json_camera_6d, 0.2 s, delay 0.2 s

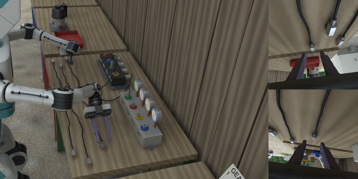R -147 240 1608, 24 93 -27, 93 -14 35, 46. L -461 -235 2272, -34 8 94, -93 13 -35, 46. Base. Camera 1144, 9 -83 -55
{"right": {"position": [-0.147, 0.240, 1.608], "rotation": [-0.290, 0.335, 0.896, 0.927, -0.136, 0.350], "gripper": 0.046}, "left": {"position": [-0.461, -0.235, 2.272], "rotation": [0.148, 0.988, -0.033, -0.930, 0.128, -0.345], "gripper": 0.046}, "base": [0.000, 0.000, 0.000]}

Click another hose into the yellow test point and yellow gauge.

{"right": {"position": [-0.148, 0.262, 1.619], "rotation": [-0.285, 0.335, 0.898, 0.930, -0.131, 0.344], "gripper": 0.046}, "left": {"position": [-0.464, -0.216, 2.288], "rotation": [0.158, 0.987, -0.038, -0.930, 0.135, -0.341], "gripper": 0.046}, "base": [0.000, 0.000, 0.000]}
